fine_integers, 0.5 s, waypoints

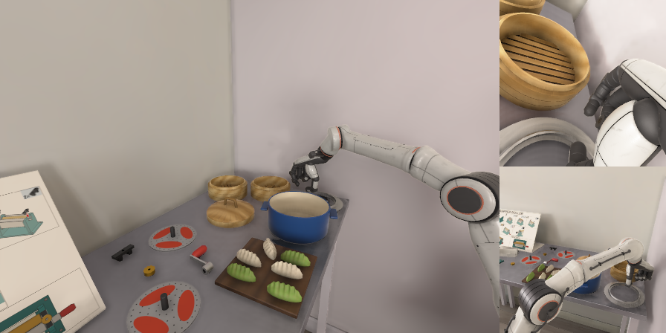R 761 -233 33, 5 -1 -100, 96 -29 5, 27, tips 23 33 154, 23 100 156, 9 62 105, -14 57 94, -31 56 85. Base. Camera 283 630 428, 65 -70 -29, -73 -68 0
76053,-23256,3303,24878,18522,470,2682,2318,3300,15447,2349,10016,15618,854,6208,10515,-1407,5700,9378,-3057,5572,8474,0,0,0

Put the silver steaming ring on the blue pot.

75979,-23270,224,24952,18377,520,2683,2381,3287,15481,2348,10025,15624,854,6211,10607,-1415,5670,9404,-3024,5584,8478,3,0,0
